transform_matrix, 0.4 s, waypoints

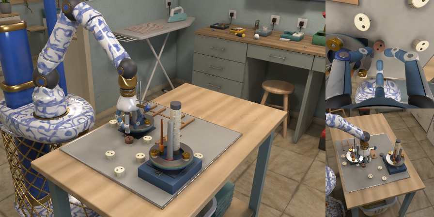R 470 75 906, -2 -1 -100, -40 -92 1, 29, tips 0 -28 145, 18 10 143, -17 10 144. Base. Camera 1227 -717 1538, -53 72 -45, 80 60 1
matrix: 0.916 -0.401 -0.019 0.470 -0.401 -0.916 -0.005 0.075 -0.015 0.012 -1.000 0.906; gripper: 0.029; thumb: 0.000 -0.028 0.145; index: 0.018 0.010 0.143; middle: -0.017 0.010 0.144
base: 0.000 0.000 0.000

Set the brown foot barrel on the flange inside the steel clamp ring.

matrix: 0.862 -0.507 -0.017 0.471 -0.507 -0.862 -0.005 0.075 -0.012 0.013 -1.000 0.882; gripper: 0.046; thumb: 0.000 -0.031 0.146; index: 0.027 0.015 0.146; middle: -0.027 0.016 0.146
